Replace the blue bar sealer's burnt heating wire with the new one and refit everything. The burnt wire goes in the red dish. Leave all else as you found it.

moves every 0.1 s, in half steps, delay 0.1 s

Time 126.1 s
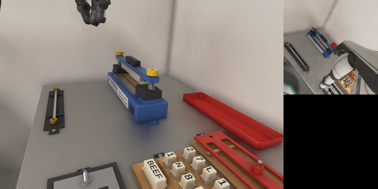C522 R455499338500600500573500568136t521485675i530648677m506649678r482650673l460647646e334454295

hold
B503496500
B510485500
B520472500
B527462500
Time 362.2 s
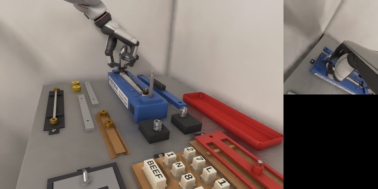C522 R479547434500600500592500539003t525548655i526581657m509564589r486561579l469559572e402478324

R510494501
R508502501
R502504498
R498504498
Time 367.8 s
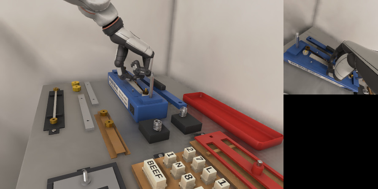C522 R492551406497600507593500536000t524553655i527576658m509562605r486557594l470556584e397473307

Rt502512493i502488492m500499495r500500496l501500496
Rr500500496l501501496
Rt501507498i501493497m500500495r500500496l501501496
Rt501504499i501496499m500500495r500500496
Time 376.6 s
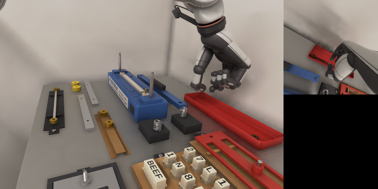C522 R547548380488599503593510534006t525547655i525587657m509562605r486557594l470555585e435490317

R405456549497494486500
R401462540497496488500
R398474532497496492500
R395486522
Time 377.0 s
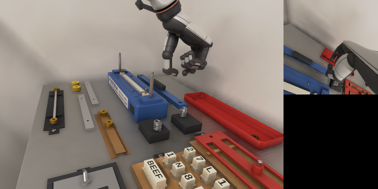C522 R527540390499600501593500538005t525548655i525586657m509562605r486557594l470555585e416479314

R392494513500498500500
R391498509
R393498509
R393498509
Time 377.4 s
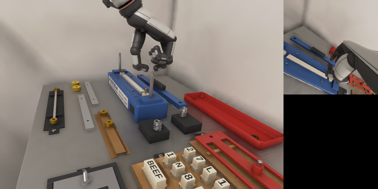C522 R504539394502600501592498539005t525548655i525586657m509562605r486557594l470555585e400473306

R391500507
R393500505
R391504503
R396512495
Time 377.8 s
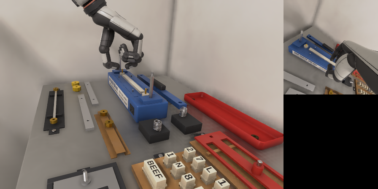C522 R480539396502600501592498539005t525548655i525586657m509562605r486557594l470555585e388471297

R395522485
R400530474
R405538466
R407542462
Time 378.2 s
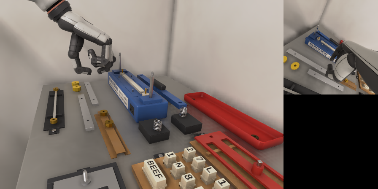C522 R458544392502600501592498539005t525548655i525586657m509562605r486557594l470555585e380471284

R410544461
R413542461
R419540466
R440528474
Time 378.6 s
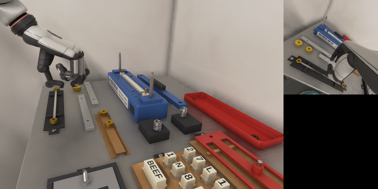C522 R438554384502600501592498539005t525547655i525586657m509562605r486557594l470555585e377474269

R462518482
R481510492
hold
R500500500
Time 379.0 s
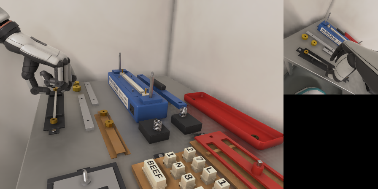C522 R430557381501600501592499539005t525547655i525586657m509562605r486557594l470555585e378476263

hold
hold
hold
hold
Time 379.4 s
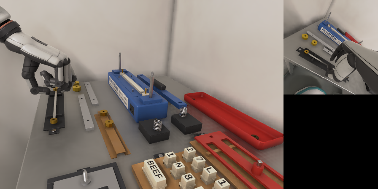C522 R430557381500600501592500539005t525547655i525586657m509562605r486557594l470555585e378476264

hold
hold
R502500498
hold
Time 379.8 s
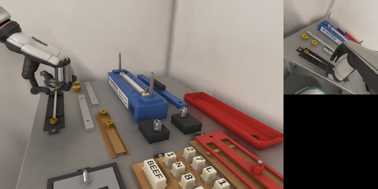C522 R430557381500600500592500539005t525547655i525586657m509562605r486557594l470555585e378476264

R502500498
hold
hold
R500522500
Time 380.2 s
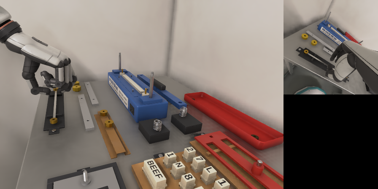C522 R430557381500600500592500539005t525547655i525586657m509562605r486557594l470555585e378476264

R500542500
R502544500
R502530500
R500516498
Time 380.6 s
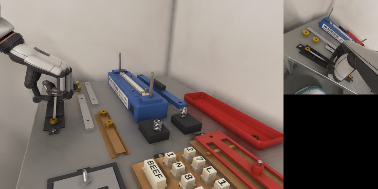C522 R431565381500600500592500539005t525547655i525586657m509562605r486557594l470555585e379475265

hold
hold
hold
Rt500502500i501497500
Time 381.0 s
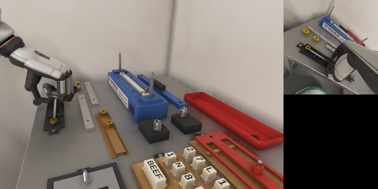C522 R430566381500600500592500539005t525547655i525586657m509562605r486557594l470555585e379475266

Rt500504500i501494500
hold
Rt500504500i500494500
Rt500503500i501494500
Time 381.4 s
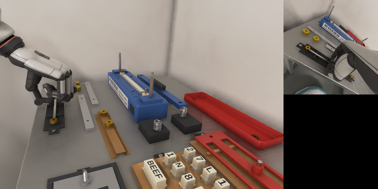C522 R430566381500600500592500539000t525551655i526581657m509562605r486557594l470555585e379475266

Rt500503500i501494500
Rt500503500
Rt500501499i500497498
Rt501507496i501493495m500500497r500501497l500501497
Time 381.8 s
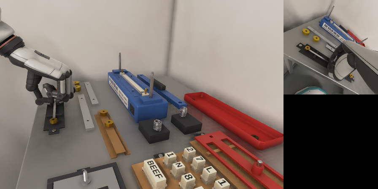C522 R430566381500600501592500539000t525553655i527576658m509562605r486557594l470555585e379475266

Rt501512493i502488492m500499495r500500496l501501496
Rt501510495i502490495r500500496
Rt501506498i501495498m500500495r500500496l501501496
Rt500503500i500497500m500500495r500500496
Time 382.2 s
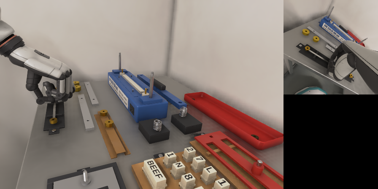C522 R431566381500600501592500539000t525556653i527573655m509561600r486557590l470556581e379475266

Rt500501500i500499500m500501497r500501497l500501497
Rm500501500l500500499
Rm500501502r499501501l500500501
R500502500
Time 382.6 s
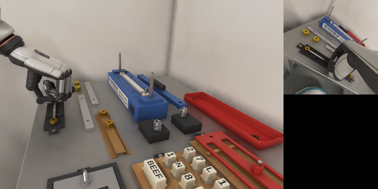C522 R431566381500600501592500539000t525556653i527573655m509562597r486558586l470557578e379475266

R500494500
R500480500
R506462501
R514450503t500502500i500497499m500500501r500500501l501499501
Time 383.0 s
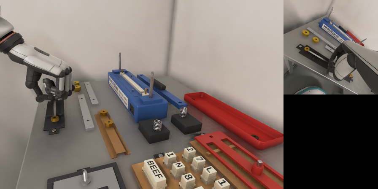C522 R431563381500600500592500539000t525556653i527573656m509562598r486558587l469557579e379476265

R531440511
R552432521
R571444531t501503499
R585462535
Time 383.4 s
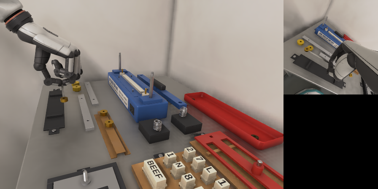C522 R439550384500600501592500539000t524556654i527573656m509562599r486558588l470556580e377475268

R593472538
R597478538
R596488540
R594494540
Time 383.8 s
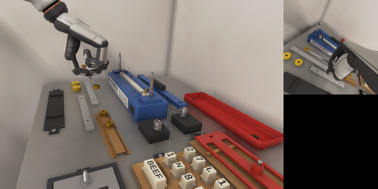C522 R456544392499600500592501539000t524556654i527573656m509562599r486558588l470556580e380472283

R594500540
R595502538
R589506535
R575512532
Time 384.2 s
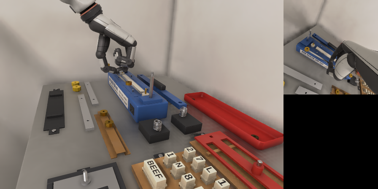C522 R480544402499600500592501539000t524556654i527573656m509562599r486558588l470556580e390471299

R556516524
R535516514
R516508506
hold
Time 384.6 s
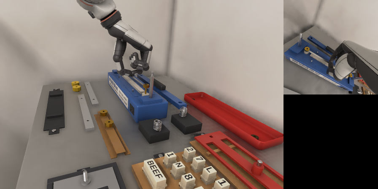C522 R491548406499600500592501539000t524556654i527573656m509562599r486558588l470556580e397473308

hold
hold
hold
hold
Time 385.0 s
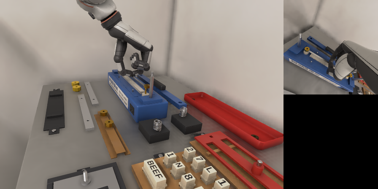C522 R491548406500600500592500539000t524556654i527573656m509562599r486558588l470556580e398473308

hold
hold
hold
R498496498
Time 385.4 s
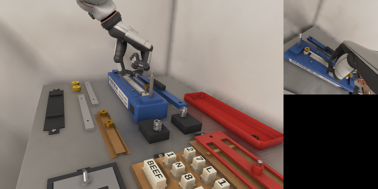C522 R491548406500600500592500539000t524556654i527573656m509562599r486558588l470556580e398473308

hold
hold
hold
hold
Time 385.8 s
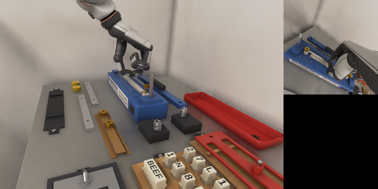C522 R491547406500600500592500539000t524556654i527573656m509562599r486558588l470556580e397473308

R500498496500502502500
R500498496500506502500
R500502496
R498508498
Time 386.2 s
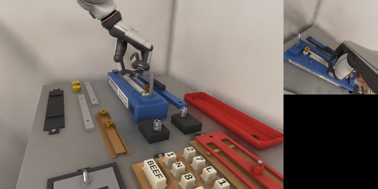C522 R491548406499600500593501536000t524556654i527573656m509562599r486558588l470556580e398473309

R498510498
R498510498
R498510498
R500510498
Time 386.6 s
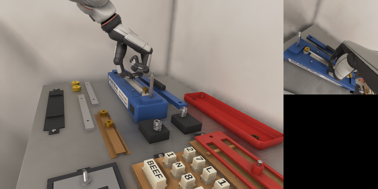C522 R491550406499600500593501536000t524556654i527573656m509562599r486558588l470556580e398473309

R500508498
R500504498
R498500498
hold
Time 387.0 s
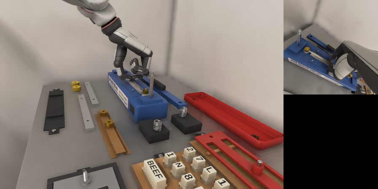C522 R491552406499600500593501536000t524556654i527573656m509562599r486558588l470556580e398473309

hold
hold
R500498498t500501499i500499499m499500502r500500501l500500501
Rt500496500i499506500m499500503r500500503l500500502
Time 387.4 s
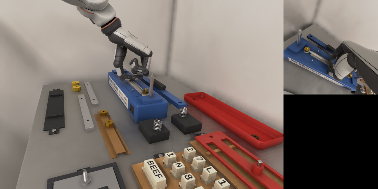C522 R491552406499600500593501536000t524556654i527573656m509562599r486558589l470556580e398473309

Rt500493500i499511500l501499504
Rt500492501i498511501m500500503r500500503
Rt500495501i499507501m500500503r500500503l500500502
Rm500500503r500499502l500500501
